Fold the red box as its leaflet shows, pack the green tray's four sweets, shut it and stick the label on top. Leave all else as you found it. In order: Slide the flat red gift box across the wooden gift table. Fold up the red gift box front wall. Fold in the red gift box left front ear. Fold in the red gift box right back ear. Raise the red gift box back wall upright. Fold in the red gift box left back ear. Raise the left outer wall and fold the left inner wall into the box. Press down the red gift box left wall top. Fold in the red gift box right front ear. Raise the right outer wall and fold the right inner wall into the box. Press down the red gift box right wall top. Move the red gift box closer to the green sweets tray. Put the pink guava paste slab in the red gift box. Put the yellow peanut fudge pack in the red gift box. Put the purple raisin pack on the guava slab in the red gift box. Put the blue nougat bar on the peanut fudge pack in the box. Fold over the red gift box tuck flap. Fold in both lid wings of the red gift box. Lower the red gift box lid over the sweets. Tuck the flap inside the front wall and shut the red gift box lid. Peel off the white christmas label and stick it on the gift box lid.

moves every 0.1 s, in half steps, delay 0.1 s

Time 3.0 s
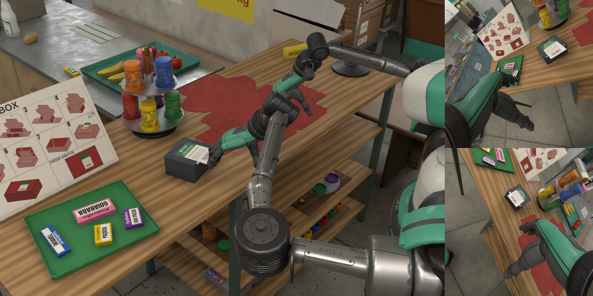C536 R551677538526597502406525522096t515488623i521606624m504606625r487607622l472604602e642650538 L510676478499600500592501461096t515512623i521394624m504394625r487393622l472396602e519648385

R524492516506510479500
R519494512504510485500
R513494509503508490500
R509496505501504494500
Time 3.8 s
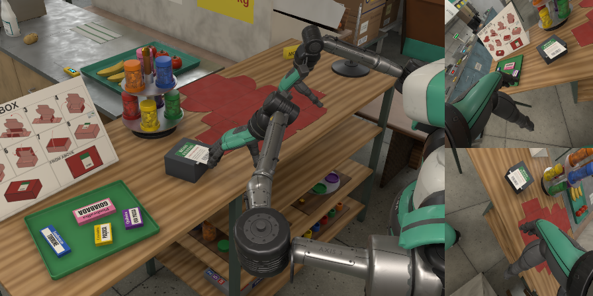C536 R558675542543590503414540530096t515488623i521606624m504606625r487607622l472604602e637651539 L510676478499600500592501461096t515512623i521394624m504394625r487393622l472396602e519648385

R498514500500500498500e492526501 L500514500e501540508
R498530500e488548501 L500532500e501572512
R498546500e492558501 L498546500e501590514
R498554500e496558502 L496554500e503594514
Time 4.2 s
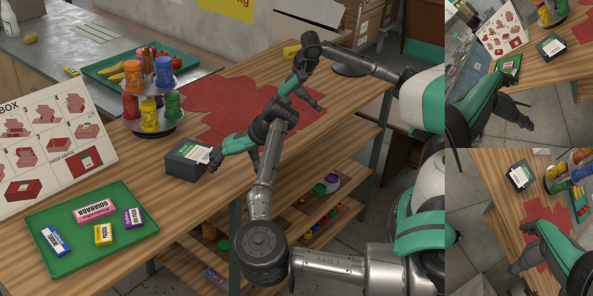C536 R558680542544590503414541530096t515488623i521606624m504606625r487607622l472604602e636656539 L510681478500600500592501461096t515512623i521394624m504394625r487393622l472396602e519657386

R500548500e496552502 L500548500e501582514
R500542500e496548502 L502542500e499572514
R502538500e494548505 L500538500500500500500e499566514
R502538498e494548505 L500538500e499566514
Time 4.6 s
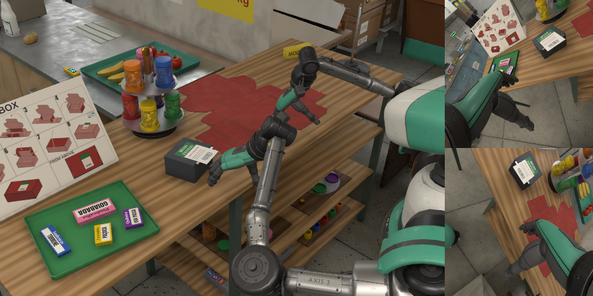C536 R558691542544590503414541530096t515488623i521606624m504606625r487607622l472604602e635667539 L510693478500600500592500461096t515512623i521394624m504394625r487393622l472396602e519675389

R500536500e494546505 L500536500e500566516
R500538500e494546505 L500538500e502570518
R502534500e494548505 L502534500e504572520
R502522498e490546505 L502522500e505566524
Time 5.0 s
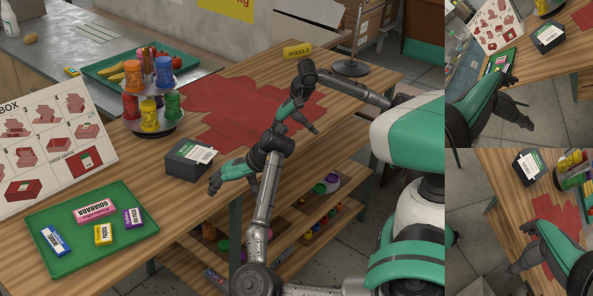C536 R558699542544590503414541530096t515488623i521606624m504606625r487607622l472604602e635678540 L510701478500600500592500461096t515512623i521394624m504394625r487393622l472396602e519690392

R502506498e490530503 L502506498e508544521
Re496510500 L502498498500500502500e507518511
hold
hold
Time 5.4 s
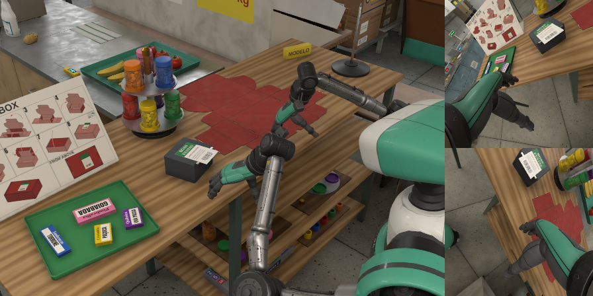C536 R558700542544590503414541530096t515488623i521606624m504606625r487607622l472604602e633684541 L510702478499600500592501461096t515512623i521394624m504394625r487393622l472396602e520700396

L500502500
hold
L500502498502502500500
L501504494506506499500e492500481
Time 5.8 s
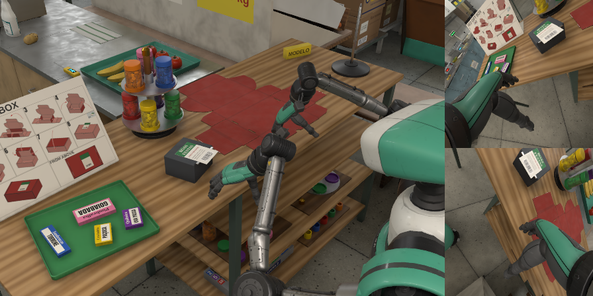C536 R558701542544590503414541530096t515488623i521606624m504606625r487607622l472604602e633684541 L510702478499600500592501461096t515512623i521394624m504394625r487393622l472396602e520700396

L501506490510510501500e484500461
L501506486514516502500e480502448
L500510484520520500500e487518435
L500514482524524497500
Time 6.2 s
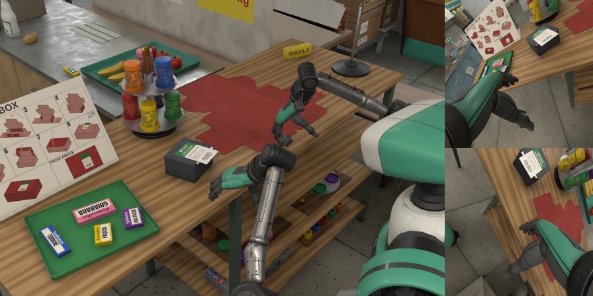C536 R558701542544590503414541530096t515488623i521606624m504606625r487607622l472604602e633684541 L510704476498600509588506452096t515512623i521394624m504394625r487393622l472396602e518700389

L500514480524526497500
L502514480524526497500
L500512480526526497500
L500514480526526495500
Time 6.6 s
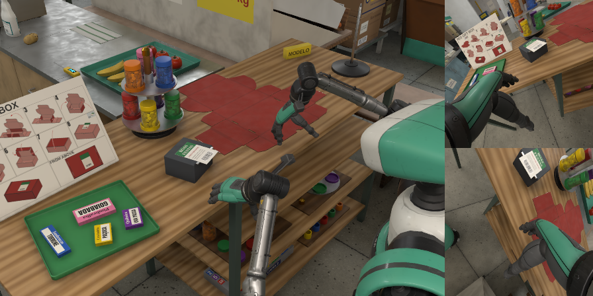C536 R558701542544590503414541530096t515488623i521606624m504606625r487607622l472604602e633684541 L511707472503596527577515438096t515512623i521394624m504394625r487393622l472396602e518708373

L500514480524528495500
L498512482523528493500
L498512482523528491500
L498514482521528492500
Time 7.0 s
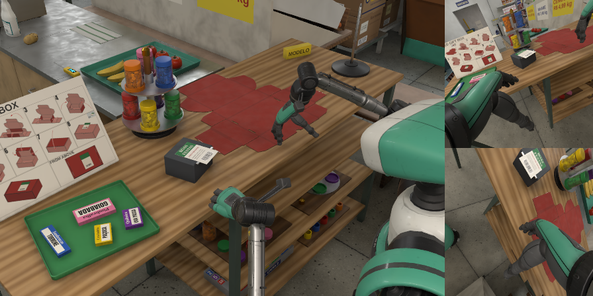C536 R558701542544590503414541530096t515488623i521606624m504606625r487607622l472604602e633684541 L511709469514590542563524427096t515512623i521394624m504394625r487393622l472396602e523715358

L496514482521528492500
L496514482521528490500
L498514484521528490500
L496514484521528490500
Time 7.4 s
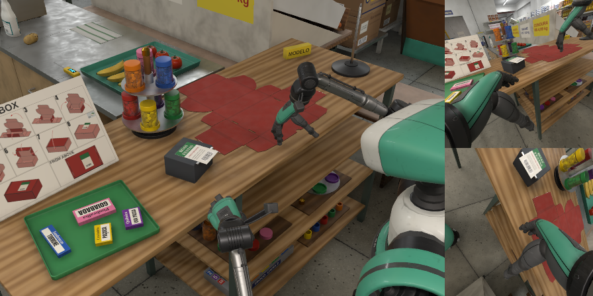C536 R558701542544590503414541530096t515488623i521606624m504606625r487607622l472604602e633684541 L511712465530581551548533419096t515512623i521394624m504394625r487393622l472396602e528718348

L496514484519528488500
L497512486517528488500
L497512486517530488500
L497514486517530488500
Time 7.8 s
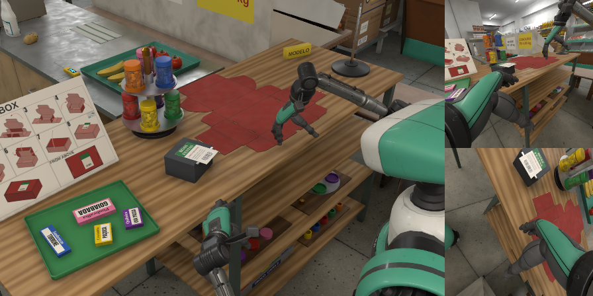C536 R558701542544590503414541530096t515488623i521606624m504606625r487607622l472604602e633684541 L511714462547571553534541415096t515512623i521394624m504394625r487393622l472396602e531721346

L497512488517528488500
L499510490515524490500
L499506492509518493500
L499504494506512495500
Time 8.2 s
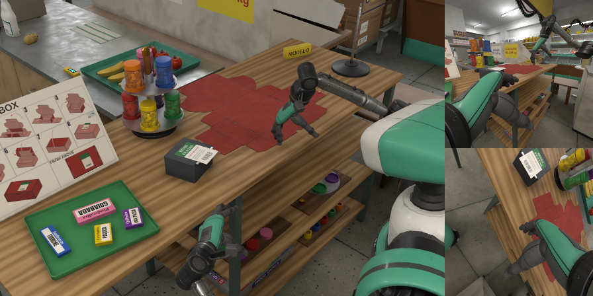C536 R558701542544590503414541530096t515488623i521606624m504606625r487607622l472604602e633684541 L511717460562560550521549415096t515512623i521394624m504394625r487393622l472396602e533724351

hold
L502500500500502498500
hold
L500500500
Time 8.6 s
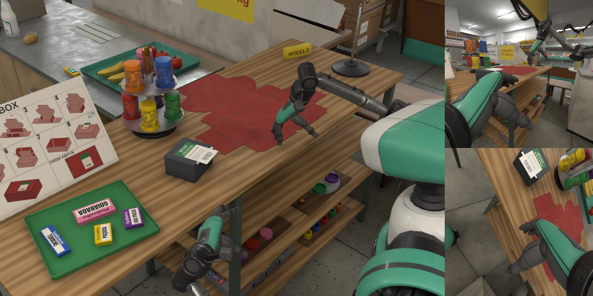C536 R558701542544590503414541530096t515488623i521606624m504606625r487607622l472604602e633684541 L511717459566558548518550415096t515512623i521394624m504394625r487393622l472396602e533725353

hold
B500496497
B499489491
B497481485
B496473479
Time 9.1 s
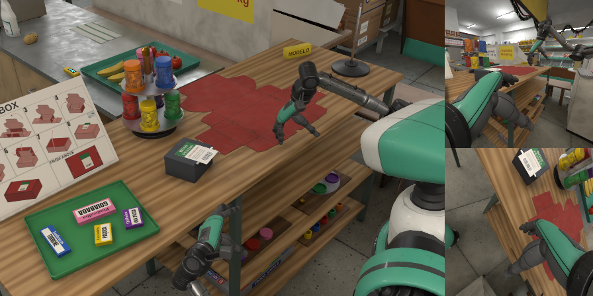C536 R560700543544590503415541532096t515488623i521606624m504606625r487607622l472604602e635684542 L512717461566558548517550415096t515512623i521394624m504394625r487393622l472396602e533725356

B495465473
B494459467
B492455463
B492451460
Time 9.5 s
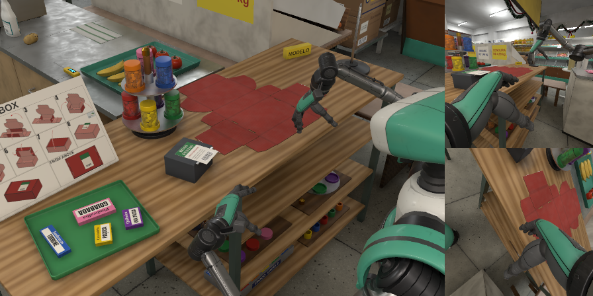C536 R579701560544590499417541538096t515488623i521606624m504606625r487607622l472604602e653684553 L524717482570558542511550414096t515512623i521394624m504394625r487393622l472396602e536725375

B491448458
B491446457
B491446456
B492447457
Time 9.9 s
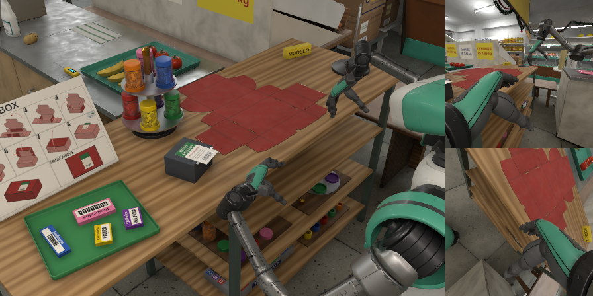C536 R611701582544590493423541548096t515488623i521606624m504606625r487607622l472604602e684684566 L547717512575558533500550413096t515512623i521394624m504394625r487393622l472396602e545725404

B492450459
B492454463
B493458467
B495464471
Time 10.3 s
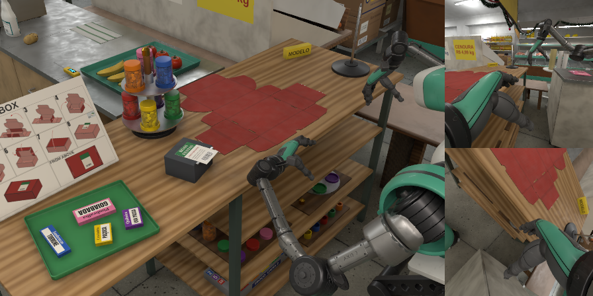C536 R645701601542590488429541557096t515488623i521606624m504606625r487607622l472604602e715684575 L572717539578558523489550414096t515512623i521394624m504394625r487393622l472396602e557725432

B496471476
B497479482
R496498496502500500500 B498486489
hold
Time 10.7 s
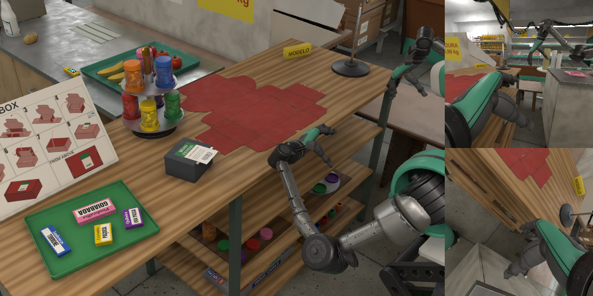C536 R666701609541590484434541563096t515488623i521606624m504606625r487607622l472604602e734684578 L589717553579558517482550415096t515512623i521394624m504394625r487393622l472396602e566725447

hold
hold
R498498498
hold
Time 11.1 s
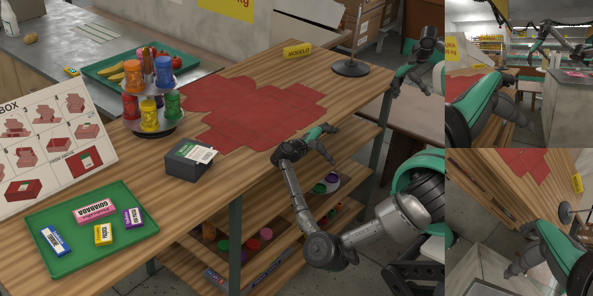C536 R668701610541590485434541563096t515488623i521606624m504606625r487607622l472604602e736684578 L590717554580558517482550415096t515512623i521394624m504394625r487393622l472396602e567725449

hold
Lt505497501i500497499m500499500
Lt534476501i501487494m500492499r500497499
Lt556446489i503478488m500478495r499488496l498496497
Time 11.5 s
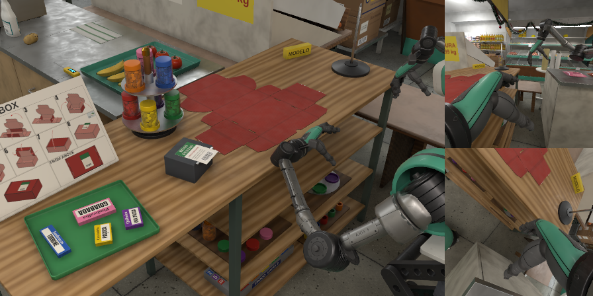C536 R668701610541590485434541563096t515488623i521606624m504606625r487607622l472604602e736684578 L591717554580558517482550415096t516511623i521394624m504394625r487393622l472396602e567725449

Lt551421468i505469477m500465486r497476488l494493495
Lt514414454i504476480m500469484r496473484l491487489
Lt485436462m500482487l491485486
Lt478466479m500490491r498490492l494489489
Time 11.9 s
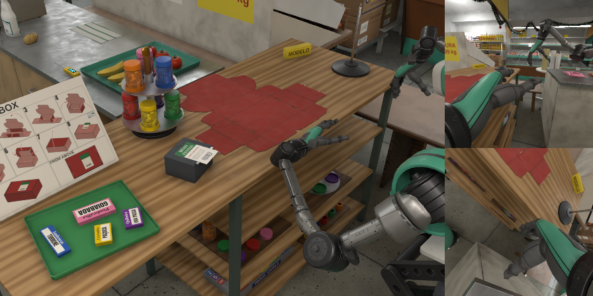C536 R668701610541590485434541563096t515488623i521606624m504606625r487607622l472604602e736684578 L591717554580558517482550415055t579431595i525364606m504358613r485369610l467390599e567725449

Lt487489494i501496495m501493493r499492492
Lt493496499r499494493l498496496
Rt505503501i500503499 Ll498495494
Rt534524502i501513494m500508499r500503499 Lm500499499
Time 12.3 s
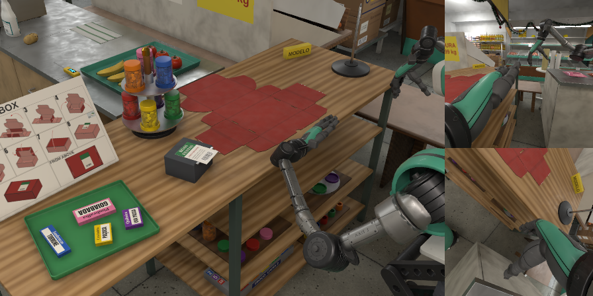C536 R668701610541590485434541563096t515488623i521606624m504606625r487607622l472604602e736684578 L591717554580558517482550415028t558397575i526361602m505347603r483356599l461381591e567725449

Rt557554489i503522488m500522495r499512496l498504497
Rt551579468i505531477m500535486r497524488l494507495 Lt501500500i500496496
Rt513586454i504524480m500531484r496527484l491513489
Rt485564462m501519487l491515486 Lt499500500
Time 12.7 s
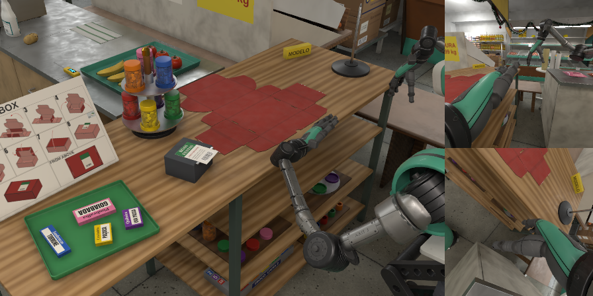C536 R668701610541590485434541563075t573539613i524628612m504630620r486620617l470606601e736684578 L591717554580558517482550415028t556396575i526360601m505346602r482355597l460379588e567725449

Rt479535477m501510491r498510492l494511489 Lt497499500i501497496
Rt487512493i501504495m500507493r499508492
Rt493503500r499506493l498504496 Lt499499500
R494502501l498505494 L496500500498498502500t501500500l501500500
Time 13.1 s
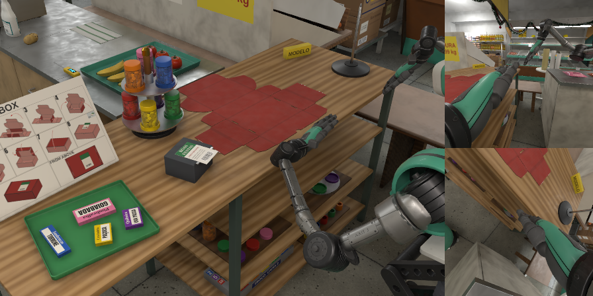C536 R668701610541590485434541563028t559603574i526639602m505651604r483641602l462618591e736684578 L591717554580558517482550415029t554396575i527358599m505346602r482355597l460379588e567725449

R483506506500500502500e492498505 L490498503498494504500
R461512512500498504500t500501499i500504496e475504513 L481498508495488509500t499499500i500497496
R439518517501496506500 L471498511491480513500t500500499i500497497l499500500
R424524522501496508500 L463498516488476517500t501500500i500498497l499497496
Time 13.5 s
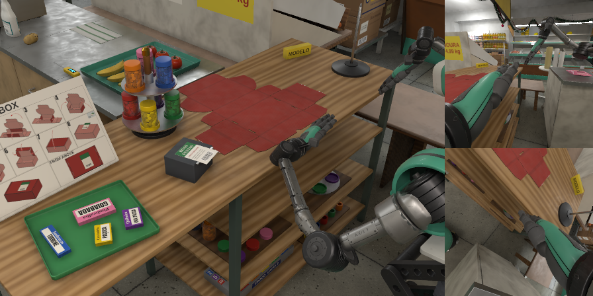C536 R664702611540591485433540563028t556603575i526640602m504653602r482644597l460621588e733684580 L588717555577561519484547413029t555396575i527358599m505346602r482355597l461380589e566724448

R414526525503496510500i501503496 L458498519486474520500i500498497
R412526525503496510500t501500500 L458498521484472522500t498499500i500501500
R412526525501496510500 L456498521484472522500t499500500i500501501
R412528527501496510500t499500500 L456498523482472520500
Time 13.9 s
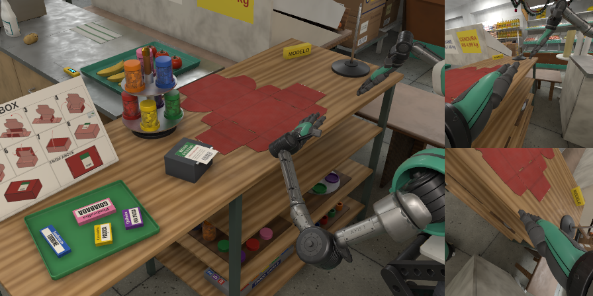C536 R645708617534593487429535561029t556604574i527642599m504653602r482645597l460621588e718691584 L579717559563573526496536407030t556396574i527356596m505346602r482355597l461379588e561718446

R412528527503494510500t497501500i500503496 L456498525482474520500
R412528527503494510500t496501500i500503497 L455500527480474520500
R414528527501496510500t499500500i500502497l501500500 L455500527480474520500
R414526527501496512500i500502497 L455500529480474520500
